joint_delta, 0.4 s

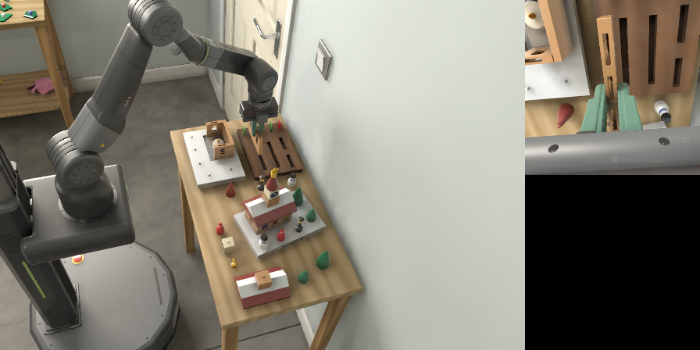R joints -17 45 78 0 57 -72, 601 98 152, 0 0 -100, 100 -1 0, 11. Torso joints 471. Base. Camera 210 -938 1273, 24 59 -77, 95 -30 7

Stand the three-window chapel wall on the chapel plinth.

R420397645501459580496 B500500500
